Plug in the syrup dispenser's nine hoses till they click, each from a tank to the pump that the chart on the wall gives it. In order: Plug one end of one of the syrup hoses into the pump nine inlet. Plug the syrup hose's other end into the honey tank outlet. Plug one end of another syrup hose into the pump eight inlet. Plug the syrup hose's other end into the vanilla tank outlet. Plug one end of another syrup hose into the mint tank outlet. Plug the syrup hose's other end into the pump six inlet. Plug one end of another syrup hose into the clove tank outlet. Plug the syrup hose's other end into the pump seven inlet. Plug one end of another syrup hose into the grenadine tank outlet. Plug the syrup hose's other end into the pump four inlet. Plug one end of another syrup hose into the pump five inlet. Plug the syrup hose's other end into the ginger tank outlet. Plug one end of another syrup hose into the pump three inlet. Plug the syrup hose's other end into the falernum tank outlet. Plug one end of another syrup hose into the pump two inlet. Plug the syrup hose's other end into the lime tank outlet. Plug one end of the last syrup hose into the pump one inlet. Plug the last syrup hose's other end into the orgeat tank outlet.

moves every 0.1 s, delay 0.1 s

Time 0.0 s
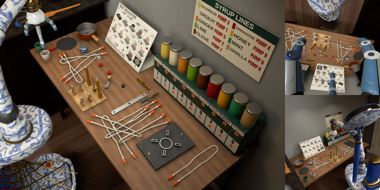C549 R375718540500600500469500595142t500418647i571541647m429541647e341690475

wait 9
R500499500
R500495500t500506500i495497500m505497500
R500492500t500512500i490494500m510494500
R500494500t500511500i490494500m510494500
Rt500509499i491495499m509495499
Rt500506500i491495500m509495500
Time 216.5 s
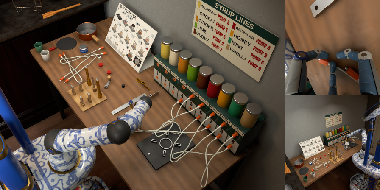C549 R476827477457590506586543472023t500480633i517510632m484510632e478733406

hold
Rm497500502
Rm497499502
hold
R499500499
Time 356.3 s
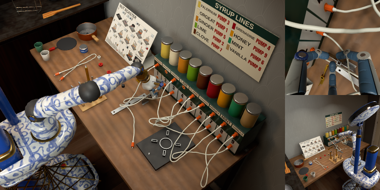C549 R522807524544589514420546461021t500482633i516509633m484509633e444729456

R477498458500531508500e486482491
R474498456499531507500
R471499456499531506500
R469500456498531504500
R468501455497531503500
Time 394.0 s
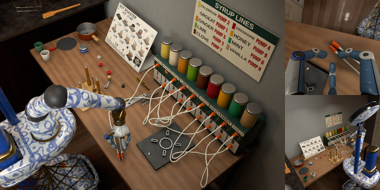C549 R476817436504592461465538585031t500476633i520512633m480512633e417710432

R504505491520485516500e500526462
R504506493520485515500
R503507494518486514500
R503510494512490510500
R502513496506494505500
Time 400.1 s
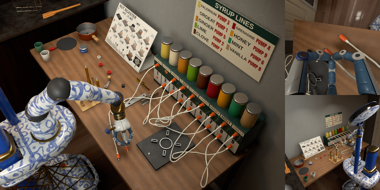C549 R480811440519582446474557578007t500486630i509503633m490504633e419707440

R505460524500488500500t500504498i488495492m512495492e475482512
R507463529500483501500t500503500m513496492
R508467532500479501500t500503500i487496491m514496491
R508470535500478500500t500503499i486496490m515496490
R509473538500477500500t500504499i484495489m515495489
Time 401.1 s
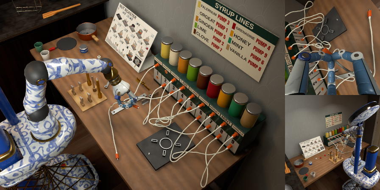C549 R489777479551582473427557538002t500491629i509501633m491501634e398694450

R503492546501476500500t500507496i480492484m520492484e506503495
R502496546501476500500i479492483m521492483e511505494
R501499546501477500500t500508495i479492482m521492482e515507495
R500501547501477500500t500509495i478491481m522491481e519509496
R500502547501476500500t500509494i477491480m523491480e522511497
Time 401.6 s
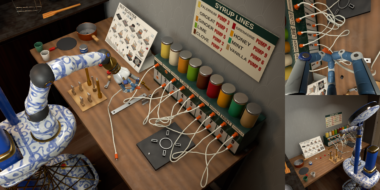C549 R490774506557582498418557502002t500491629i509501634m491501634e403696448

R501504546500477499500t500510494m523491479e525513499
R501507545499479499500
R501510545497482498500
R501512543496484497500
R501514542495485497500
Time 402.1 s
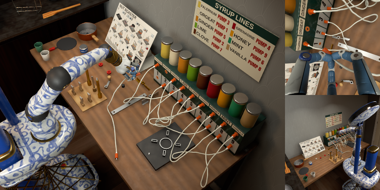C549 R490778534555581518426558466001t500492629i508501634m491501634e420705453

R502516541495486497500
R502518539495486496500
R502522536494487496500i476490479
R503527527494491496500
R505532516495496496500
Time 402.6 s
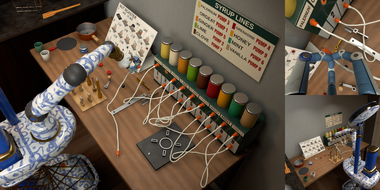C549 R491788553555581522439557444001t500492629i508501634m491501635e430712464

R507533508496499496500m524490479e514516518
R509533505496500495500e514517516
R511531502495500496500
R512528501495500496500t500510493m524490478
R515523500496500496500
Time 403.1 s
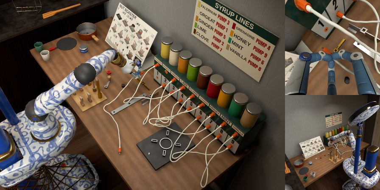C549 R496805557560578516445555438001t500492630i508501635m491501635e438721475

R516518499497500497500
R517514497497500497500
R518511496497500497500t500509494i478491480m522491480
R517507495t500507496i480492484m520492484
R516505494i481493485m519493485
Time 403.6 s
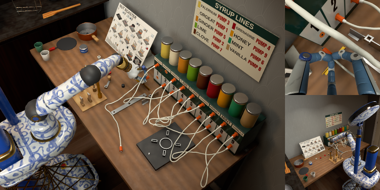C549 R506814556564576511448554434001t500492630i508501635m491501635e442728480

R516504494499500499500t500506496
R515503495m519493484
R509501497
hold
R500500500
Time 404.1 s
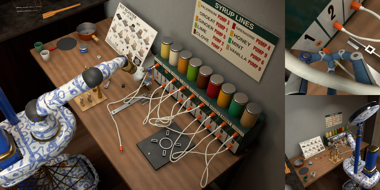C549 R513815553565575511448554434001t500491630i508501635m491501635e444732480

hold
hold
R504500502
R508500504500499500500
R509500505
R507499505
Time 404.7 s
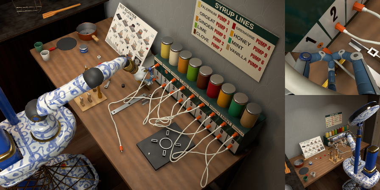C549 R515816555565575511449554433001t500491630i508501635m491501635e444733480

R506499505
R507500505
R507500505t500507496i480492484m520492484
R508500506t500508495i478490481m522491481
R509500507t500509494i477489479m523489479
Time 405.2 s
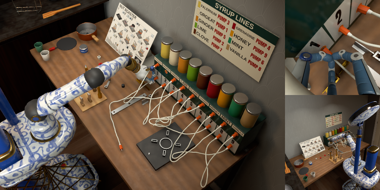C549 R518815557565575511448554433001t500493629i508503635m491503635e445736483

R511500507i476488478m524488478
R508501505t500509493
R506501504
R502501501
R497501497
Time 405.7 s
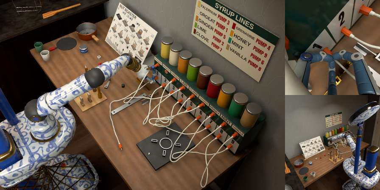C549 R518815558565575511449554433001t500494629i508504635m491503635e446736484

R497501497
Rt500508494i477489480m523490480
R499500499t500507495i479491482m521491482
Rt500508494i478490481m522491481
R499500499t500509494i477490480m522491480
Rt500505497i484494486m516494486
R498500499t500497500i497502493m503501493
Rt500491502i506507497m494507497
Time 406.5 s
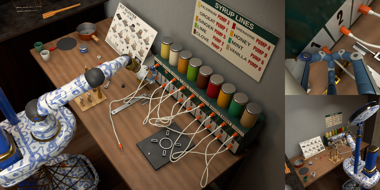C549 R518815557565575511449554433001t500491630i508501635m491501635e445735483

Rt500491503i508508498m493508498
R499499499t500493502i508508500m492509500
Rt500496501i504504501m496504501
Rt500498501i501501501m499501501
hold
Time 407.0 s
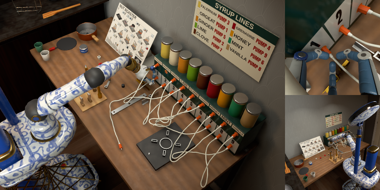C549 R517815557565575511449554433021t500482632i516510632m484510632e445735482

Rm501499500e502503497
R499500499
hold
R498499498
R494493499t500501500
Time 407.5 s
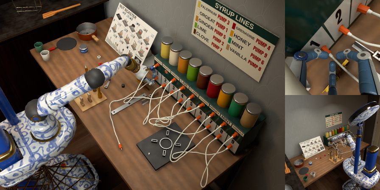C549 R517815556565575511449554433021t500481633i516509633m484509633e446735482

R490486500
R485483502502500502500
R481482504505500505500
R475479504510501508500
R471474503512501509500
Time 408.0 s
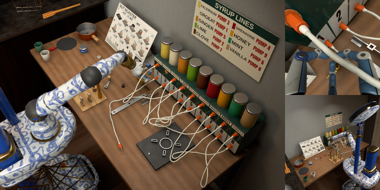C549 R509807557561577515446555437021t500482633i516509633m484509633e443729479

R472469498510501508500
R476467492508500506500
R480469487506500505500e486482473
R483473484505501506500
R486484477503507507500
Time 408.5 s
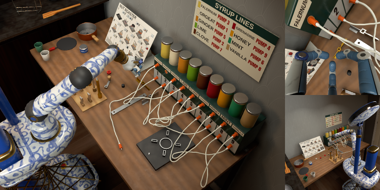C549 R495791554553580528439558447020t500482633i516509633m484509633e435717465

R488495469502514508500
R488503461501520509500
R489508453500525510500
R489512450500527510500
R490514449500527508500
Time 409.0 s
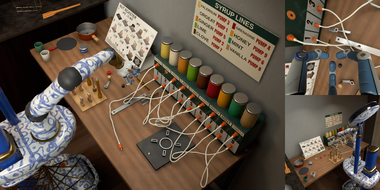C549 R488791533547587514417549474020t500482633i516509633m484509633e426709456

R490515449499527507500e488492490
R489516449498527506500e490493492
R490516450498528504500e489493496
R489515450498528503500
R489514449497528502500
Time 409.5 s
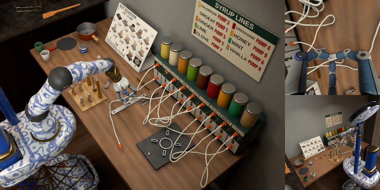C549 R482800505539592491410540519020t500482633i516509633m484509633e419704451

R489514448496527500500
R488514449496526499500
R488513450496526498500e495497498
R489514449495526497500e498499497
R489515449495526495500e501501498
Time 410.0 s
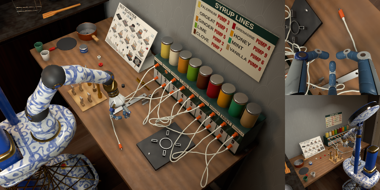C549 R476808476530590468431544558020t500482633i516509633m484509633e413701451

R489515453494526494500
R490515457494525493500
R493514467494520494500
R495512478496514495500
R497507489497507497500
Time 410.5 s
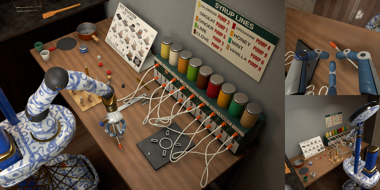C549 R471816453522583449466556576020t500482633i516509633m484509633e416702450

hold
hold
R500500500500500500500
R500501499
R501508497
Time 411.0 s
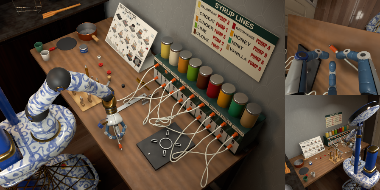C549 R470817451521582446470558576020t500482633i516509633m484509633e417703450

R501515495
R501518494500499500500
R501518494e512511493
R501517496e512511493
R501514497
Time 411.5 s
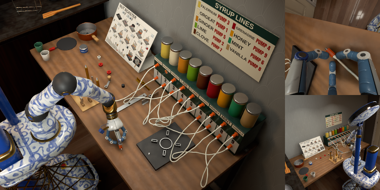C549 R471825448522582447469557576020t500482633i516509633m484509633e423708448

R500507499
Ri497499500m502499500
Ri496498500m504499500
hold
Ri495498500m504499500
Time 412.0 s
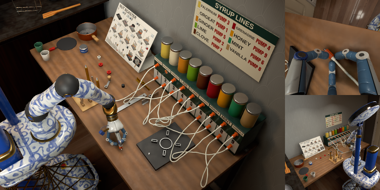C549 R471827448522582447469558576017t500481633i513507632m486507632e425710447

R500503500i495498500m504499500
Rm504498500
Ri495498500m500501500
Rt500502500i498499499m502500499
Rt500504498i495498496m505498497
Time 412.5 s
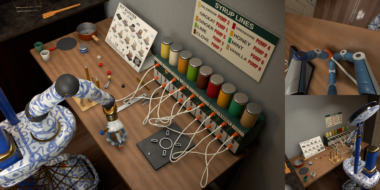C549 R471827448522582446470558576013t500480633i509505633m488505633e425710447

Rt500505498m506498497
R500502499
R500499499
R500495499
R500492500
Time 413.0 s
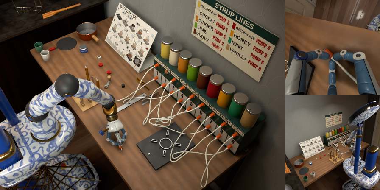C549 R471827448522582447469558576010t500484631i509505632m489505632e425710447

R500491500i494498497
R500490500t500501500m505498497
R500490500
R500494500t500501500i494498497m506498497
Rt500501500
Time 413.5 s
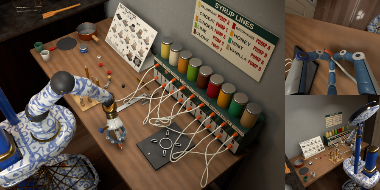C549 R471822448522582447469558576008t500485631i509504633m489504632e421707448

hold
Rt500501500i494498496
R500498500t500503499i492497495m508497495
R499489502500499500500t500506497i488494491m512495491
R498478506500498500500i487494491m513494491
R497468509500497500500t500506497i486493490m514494490
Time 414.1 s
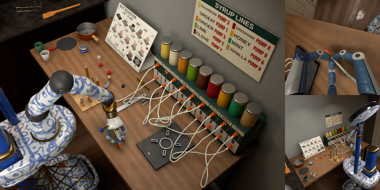C549 R471820448522582447469558576007t500487630i509504633m490504633e419705448

R498461510500496500500t500505498i486493489m515494490e467480508
R498459512500496501500t500504499i485495489m516495490e466481509
R500459514500495501500t500505498i484494487m516495488e467484513
R506462518500489500500i482494487m517494487
R512466522500483500500t500506497i482493485m518494486
